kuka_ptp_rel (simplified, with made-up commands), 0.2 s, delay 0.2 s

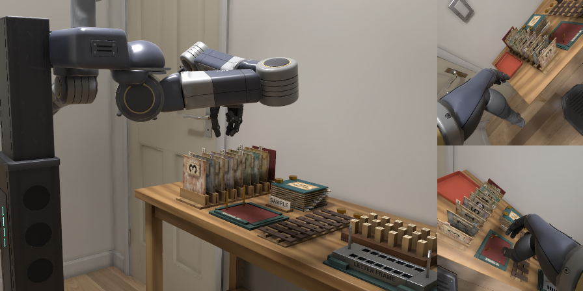R joints 31 98 -73 119 69 -96 81, 416 -63 238, -1 -1 -100, 100 7 -1, 29, tips 15 25 124, 24 69 125, 6 69 125, -10 40 66, -21 39 60. L joints 88 79 -46 131 98 -103 27, 307 276 258, -12 0 -99, -96 24 12, 96, tips 15 12 123, 21 -106 124, 4 -106 125, -13 -107 122, -28 -104 102. Torso joints 568. Base. Camera -396 -1170 443, 57 80 -18, 81 -58 2

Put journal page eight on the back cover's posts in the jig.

R: PTP_REL {A1 -7.39, A2 -3.03, A3 -2.57, A4 -11.13, A5 -4.56, A6 2.93, A7 -3.40}
R: GRIP(28.8)
L: PTP_REL {A1 0.11, A2 -0.30, A3 -0.26, A4 0.16, A5 -0.29, A6 0.08, A7 -0.14}
SET_torso({t1 1.5})
